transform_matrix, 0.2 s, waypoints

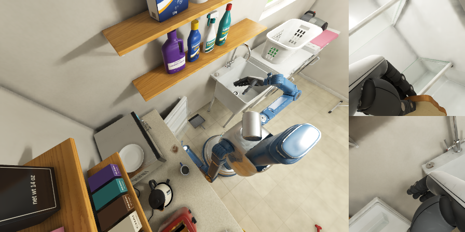R 405 -265 1103, 23 83 -51, 89 -39 -24, 136, tips 21 -16 175, 30 149 177, 6 149 178, -18 150 173, -40 147 146. L 433 631 278, 12 40 -91, -28 -87 -41, 0, tips 22 -55 177, 34 -74 178, 9 -73 179, -14 -59 85, -31 -57 77. Camera 96 606 2054, 42 -18 -89, -56 -82 -10
right matrix: 0.400 0.888 0.227 0.405 0.393 -0.390 0.833 -0.265 0.828 -0.244 -0.505 1.103; gripper: 0.136; thumb: 0.021 -0.016 0.175; index: 0.030 0.149 0.177; middle: 0.006 0.149 0.178; ring: -0.018 0.150 0.173; little: -0.040 0.147 0.146
left matrix: 0.954 -0.277 0.115 0.433 -0.300 -0.867 0.398 0.631 -0.010 -0.414 -0.910 0.278; gripper: 0.000; thumb: 0.022 -0.055 0.177; index: 0.034 -0.074 0.178; middle: 0.009 -0.073 0.179; ring: -0.014 -0.059 0.085; little: -0.031 -0.057 0.077

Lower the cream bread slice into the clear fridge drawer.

right matrix: 0.400 0.888 0.226 0.405 0.394 -0.389 0.832 -0.265 0.828 -0.243 -0.506 1.103; thumb: 0.021 -0.015 0.175; index: 0.030 0.148 0.177
left matrix: 0.953 -0.277 0.120 0.434 -0.302 -0.865 0.400 0.639 -0.008 -0.418 -0.908 0.251; thumb: 0.022 -0.063 0.175; index: 0.034 -0.070 0.177; middle: 0.008 -0.069 0.176; ring: -0.014 -0.059 0.086; little: -0.030 -0.057 0.077
